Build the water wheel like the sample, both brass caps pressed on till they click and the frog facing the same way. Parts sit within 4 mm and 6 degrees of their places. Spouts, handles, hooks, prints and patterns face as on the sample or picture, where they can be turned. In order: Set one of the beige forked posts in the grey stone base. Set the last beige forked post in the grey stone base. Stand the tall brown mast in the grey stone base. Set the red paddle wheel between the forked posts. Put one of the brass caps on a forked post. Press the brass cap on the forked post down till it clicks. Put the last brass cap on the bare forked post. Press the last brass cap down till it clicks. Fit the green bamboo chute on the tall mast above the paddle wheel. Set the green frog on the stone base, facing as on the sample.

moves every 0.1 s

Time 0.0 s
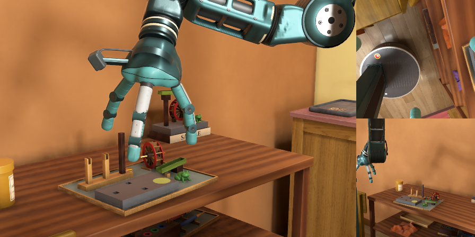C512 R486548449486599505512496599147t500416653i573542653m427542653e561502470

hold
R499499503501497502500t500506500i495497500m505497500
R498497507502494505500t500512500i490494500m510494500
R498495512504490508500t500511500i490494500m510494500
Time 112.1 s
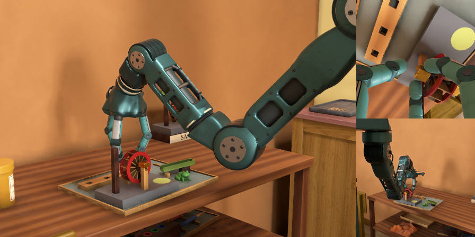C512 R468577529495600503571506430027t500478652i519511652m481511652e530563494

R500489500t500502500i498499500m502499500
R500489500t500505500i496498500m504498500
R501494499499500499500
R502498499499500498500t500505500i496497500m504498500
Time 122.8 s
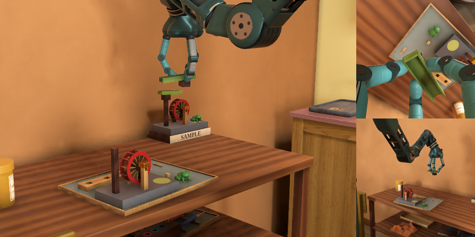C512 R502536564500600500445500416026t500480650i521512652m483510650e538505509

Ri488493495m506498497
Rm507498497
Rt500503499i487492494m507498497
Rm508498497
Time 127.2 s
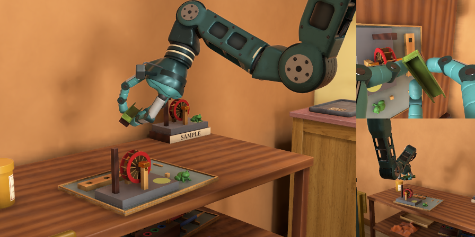C512 R475554519439576524483458589025t500481650i521512652m484509650e560523485

R494504491484511495500m510499496
R493504491484511495500m510499496
R494505491485511494500m510499496
R494505491485512493500m510499496
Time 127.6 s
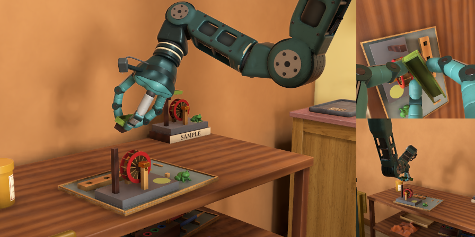C512 R473556515449585516496479598025t500481650i521512652m484509650e555522488

R494505492486512493500m510499496
R494505493486512493500m510499496
R495506493487512492500m510499496
R496507494487512492500m510499496
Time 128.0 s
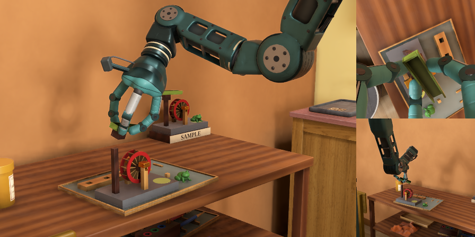C512 R471558511461592506512498599025t500481650i521512652m484509650e550519491

R496508495490510493500i484491492m510499496
R498509498493507496500m510499496
R499506499497503498500m510499496
R500503500i485491493m510499496
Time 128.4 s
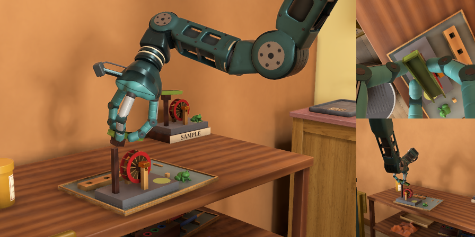C512 R470562510467594501520506598025t500481650i521512652m484509650e548518492

R500500500500500500500m510499496
Rm510499496
Rm510499496
R500502500500501500500t501503499m510499496
R499504500501501499500t501503499m510499496
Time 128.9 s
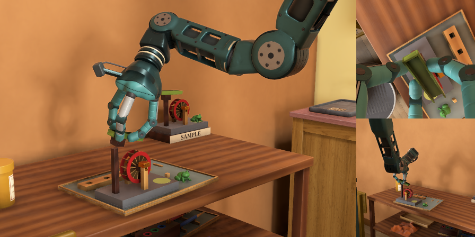C512 R470562510467594501521506598025t500481650i521512652m484509650e548518492

R499505500501501499500t501503499m510499496
R499503501t501503499m510499496
R499502500t500505498i486492493
R497500500
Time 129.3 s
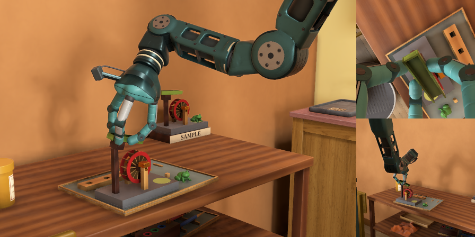C512 R470563511468595502522505597025t500481650i521512652m484509650e548518492

R496500500t500504498
R495500500i486492494m507496497
R496501500
R498501500
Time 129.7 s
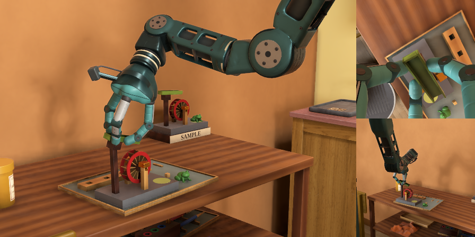C512 R468563510468595502522505597025t500481650i521512652m484509650e546517492

R499501500500500497500m508496496
R498502499500500492500i485492493
R497502499500500488500m508495496
R497502500501500486500
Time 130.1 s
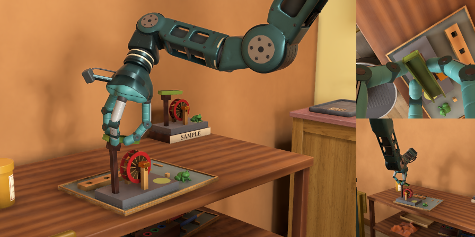C512 R467564510477597502522503597025t500481650i521512652m484509650e542515494

R497502500501500486500i485491493m509495496
R497502500501500488500i484491493
R499502500500500491500t500505499
hold
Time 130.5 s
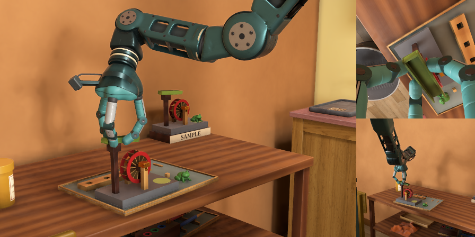C512 R467564510493600504522498597024t500481650i521512652m484509650e533509496

hold
Rt500504498i485492493m508496496
Rt500502499i488493495m506497498
R500504500t500500499i489494495m504498498
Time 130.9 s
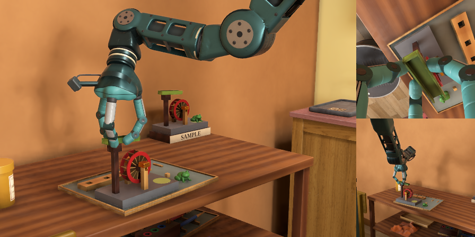C512 R467564510494600503522498597025t500481650i521512652m484509650e533508496

R500508500i489494496m504498499
R501511500m504498498
R501511499t500503499i486493494m507496497
R501509499t500506498i483491492m511495495
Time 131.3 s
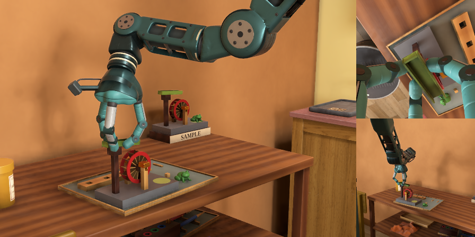C512 R467567510494600504523498597025t500481649i521512652m484509649e533509496

R501508499t500507497i482490491m511494494
Rt500507497m511494494
Rm510494495
Ri481489491m511494495
R501504500t500507498i480489491
R500501500i481489491
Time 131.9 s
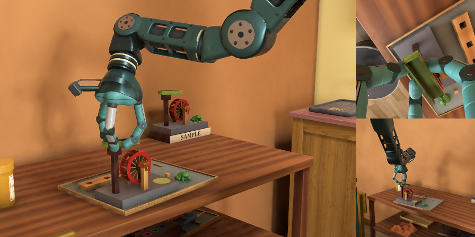C512 R467567510494600504522498597023t500482649i521512651m485509649e533509496

R500500500t500503499i491495497m505497498
Rt500500499i499500500m500500499
Rt500499500i501500500m499500500
Rt500498500i501500500m499501500
Rt500497500i501500499m498501500
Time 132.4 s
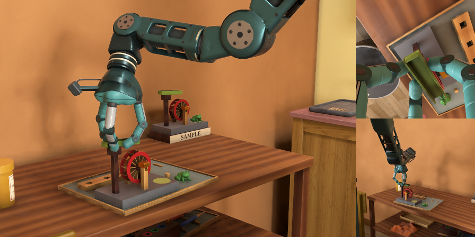C512 R467567510494600503522498597026t500481649i524514652m484509649e533509496

Rt500496500i502501499m497502500
Rt500492502i504502500m492505502
Rt500492502m491505502
Rt500493502i502501501m493504503
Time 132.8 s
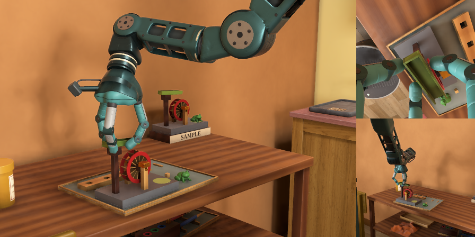C512 R467567510494600503522498597038t500474651i527515652m478513650e533509496

Rt500495502m496503502
Rt500497501
hold
Rm499501500
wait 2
R500495500
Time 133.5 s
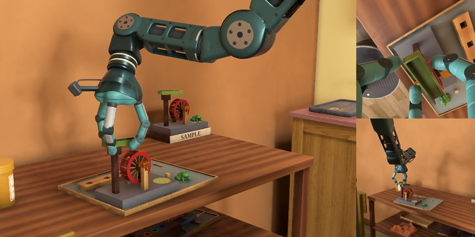C512 R467567510494600503522498597046t500469652i527516652m473516652e533509496

R500488500
R501479501500501500500t500504500i496498500m504498500
R504474502500502501500
R509476508500503501500t500504500i496498500m504498500
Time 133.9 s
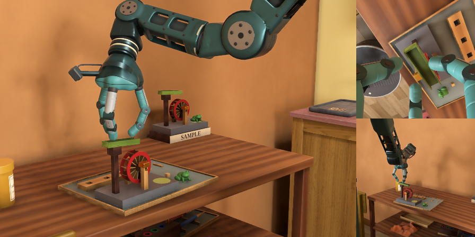C512 R468558511493600503524498597039t500472652i525514652m476514652e534509496

R516484515499504502500t500503499i495497498m504497498
R523496523499505502500t500510497i487492495m512493495
R530508530499506503500t500503499i496498499m504498499
R533518534499507503500t500506498i492496497m508496497
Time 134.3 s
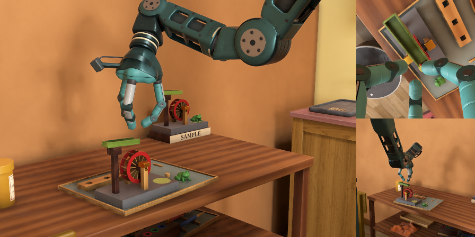C512 R478558521490599503531501595023t500479650i516509650m483510650e541512498

R533524535499508503500t500495502i507504503m494504503
R532527534499508503500
R532530533499508504500
R531532532499507504500
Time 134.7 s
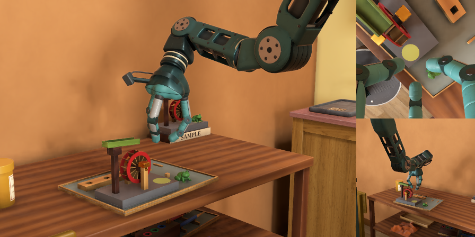C512 R491569535485599502542505591034t500474652i522513652m478513652e551516501

R530534532499507503500
R526533529499507503500
R522532525499507503500
R517527519499506502500
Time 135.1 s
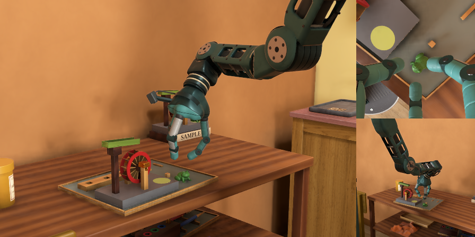C512 R501583546480598501550509586035t500474652i523513652m478513652e557516506

R511521512500504502500
R505512505500502501500
R501505501
hold
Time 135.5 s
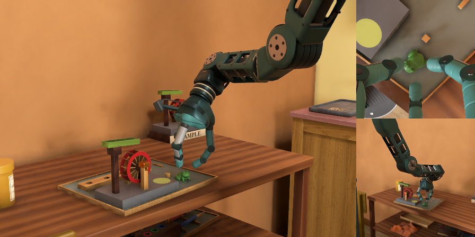C512 R503587548479598501552510585035t500474652i523513652m478513652e558516508

hold
R500500500
R499505501500499500500
R499510501500498500500
R498513501501498500500
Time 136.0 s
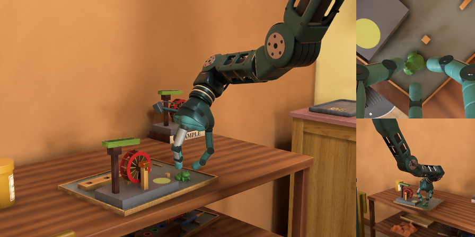C512 R503589549479598501551510585035t500474652i523513652m478513652e557515509

R498514500
R498512500
R499508500
R500505499
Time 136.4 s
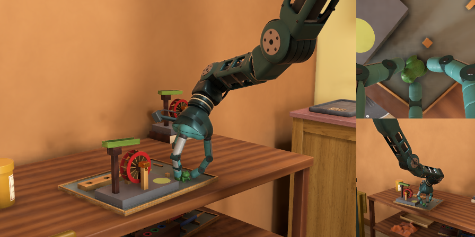C512 R502594549479598502550509586035t500474652i523513652m478513652e555513511

hold
hold
Rt500502500i498499500m502499500
Rt500505500i496498500m504498500
hold
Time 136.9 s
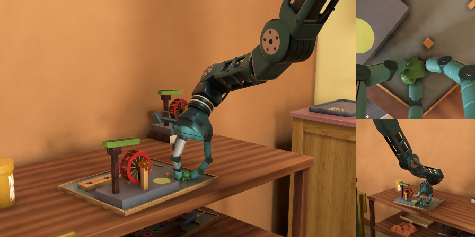C512 R502595549479598502550509586030t500477652i521512652m480512652e555513511

Rt500505500i496497500m504498500
Rt500501500i499499500m501500500
Rt500503499i495497498m505497498
Rt500507497i492495496m509495496
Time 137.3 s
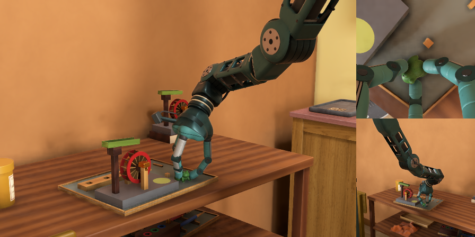C512 R502594549479598502550509586024t500480652i517510652m482511652e555513511

Rt500509496i489494494m511493494
Ri491495496
Rt500509496m511494495
hold
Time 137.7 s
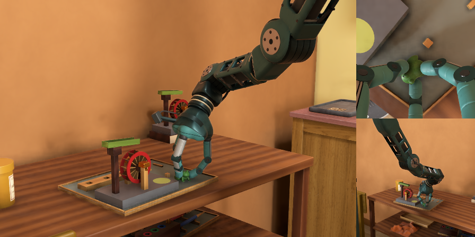C512 R502594549479598502550509586020t500481652i514508651m483510651e555513511

hold
R500494500
R499487499
R496482495500497500500
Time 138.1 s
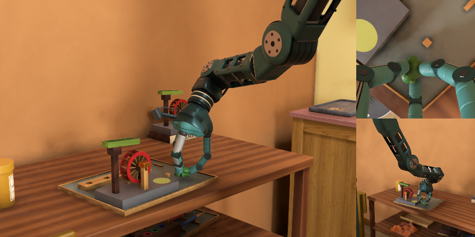C512 R502591548479598502550509586018t500481651i513507650m483510652e556514510

R491481488500495500500t500507498i498498499m508494496
R483483478501492500500t500505498i500499500m507495497
R477488470501491500500m506495497
R476495469501491500500m507494497
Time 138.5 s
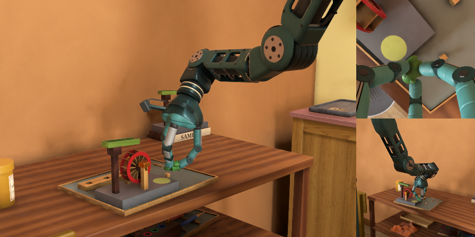C512 R495585539479598501540508591019t500481652i513507650m483510652e555516505

R480501474500492500500m507494497
R487507483500494500500m507493496
R494509492t500506498m507493496
R498506498i499499499m507493495
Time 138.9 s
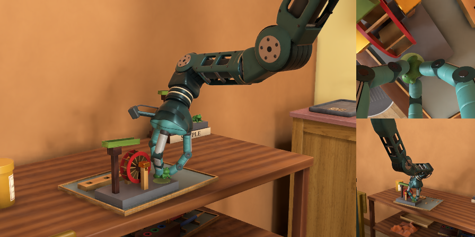C512 R490588532480598500534507594019t500481652i513507650m483510652e552516502

Rm507493495
Rt500506497m508492495
Rt500507497m508492496
Rm508492496
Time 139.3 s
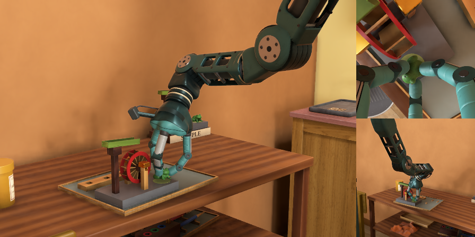C512 R490588532479598500534507594019t500482652i513508650m483510652e551516503

R501501500499501500500i498499499m509491495
R501501500499503500500m509491495
R500503500499503500500t499508496m509491494
R500504500m509491494
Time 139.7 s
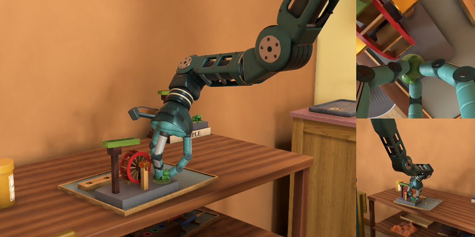C512 R490588532479598499537509593019t500481652i513508650m483510652e552516503

R500505500m509490494
R500505500t500506497m507493496
Rt500502499i499499500m502498499
R501504500t500501500i500500501m499500500
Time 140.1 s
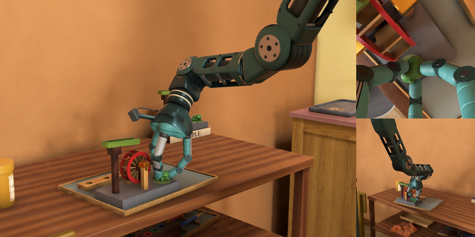C512 R490589533479598499537508593020t500480652i514508650m483510651e551516503

Rt500499500i501501500m499501500
Ri502501500m498501500
Rt500499499i503502500m498501500
Rt500499499i504502501m498501500
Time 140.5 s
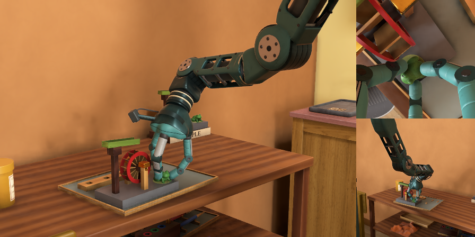C512 R490590533479598499537509593024t500478652i514508649m481511652e551516503

hold
Ri504502502
hold
hold
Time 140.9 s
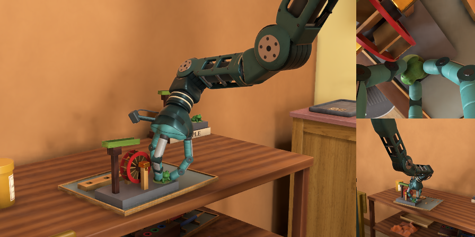C512 R490590532479598499537509593028t500477651i518511651m480512652e551516503

Rt500499500
Rt500498501i502501501
Rt500496501i504503501m497502501
Rt500496501
Ri504502501
hold
Rm498501500
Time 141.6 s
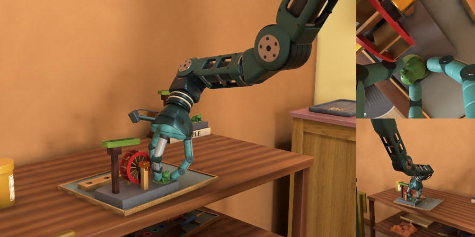C512 R490590532479598499537509593037t500473652i523513652m477513652e551516503

hold
Rm498501500
Rm498501501
hold
Rt500503500i498499500m501500501
Rt500505500i496498500m503498500
Rt500505500m504498500
Rt500505500i496497500m504497500
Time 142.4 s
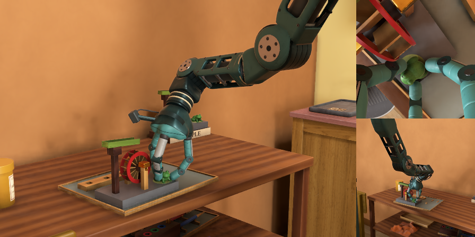C512 R490590532479598499537509593029t500478652i520512652m480512652e551516503

Rt500501500i499499500m501500500
Rt500504498i495497498m505497498
Rt500507497i491495496m509495496
Rt500509497i489494495m511494495
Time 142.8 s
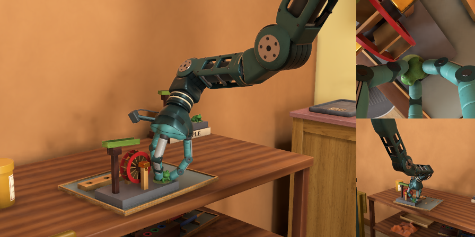C512 R490590532479598499537509593024t500480652i517510651m481511652e551516503

Ri491495496
Rt500506498i494497497m509495496
Rt500505498i496498498m507496497
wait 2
R499500499
